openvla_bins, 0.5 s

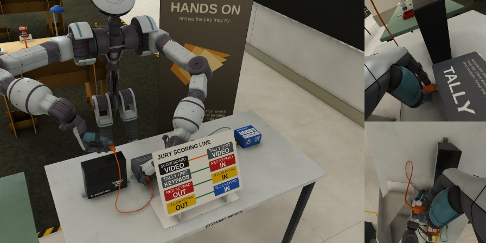R -324 108 1460, 96 24 14, -28 76 59, 0, tips 23 43 153, 25 71 155, 9 56 81. L -172 290 1673, -20 69 70, 81 -29 51, 12, tips 20 -39 154, 30 -74 155, 6 -70 155. Base. Camera 1268, 6 -81 -58

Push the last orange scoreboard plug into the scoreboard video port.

128 128 128 128 128 128 0 128 128 128 128 128 128 128 128 128 131 131 123 128 128 128 0 127 133 130 128 124 130 127 126 129 128 128 128
